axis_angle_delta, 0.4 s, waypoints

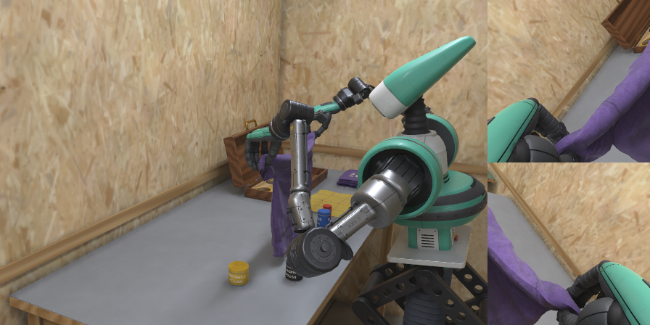R 405 -166 328, 20 11 -97, 86 46 23, 0, tips 19 45 122, 20 62 126, 4 58 126, -12 53 122, -28 54 109. L 403 228 325, 20 -11 -97, -86 46 -22, 0, tips 14 -40 124, 22 -49 125, 6 -49 127, -12 -47 122, -28 -49 109. Base. Camera -141 1411 690, 44 -86 -26, -89 -46 2

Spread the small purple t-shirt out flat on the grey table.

right position: 0.1 0.0 -0.2; gripper: 0.0; thumb: 0.1 2.4 -1.3; index: -0.1 -2.1 -0.8; middle: 0.1 -1.0 -0.5; ring: 0.0 0.0 0.0; little: 0.0 0.0 0.0
left position: 0.1 0.0 -0.2; thumb: 0.6 -3.4 -1.7; index: -0.4 1.9 -0.9; middle: -0.1 1.2 -0.7; ring: 0.0 0.0 0.0
base: 0.0 0.0 0.0
